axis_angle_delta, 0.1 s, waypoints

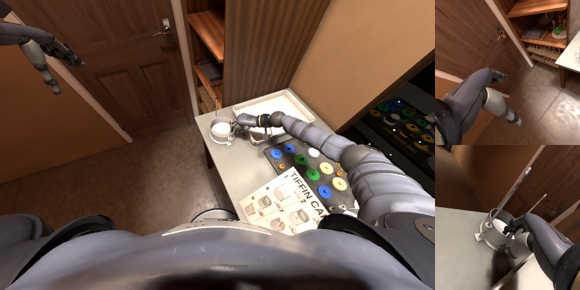R 574 -97 856, 10 39 -92, 34 85 39, 16, tips 15 31 124, 24 62 125, 6 63 125, -10 40 66, -21 39 60. L 480 401 1242, 0 0 -100, -100 0 0, 96, tips 15 12 123, 21 -106 124, 4 -106 125, -13 -107 122, -28 -104 102. Base. Camera 117 0 1484, 51 0 -86, 0 -100 0

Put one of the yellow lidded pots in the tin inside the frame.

right position: 0.0 0.0 2.0; rotation: 0.70 0.39 0.60 0.6; gripper: 1.6; thumb: 0.0 0.0 -0.1; index: 0.0 -0.1 0.0; middle: 0.0 0.0 -0.1; ring: 0.0 0.1 0.0; little: 0.0 0.0 0.0
left position: 0.0 0.0 0.0
base: 0.0 0.0 0.0
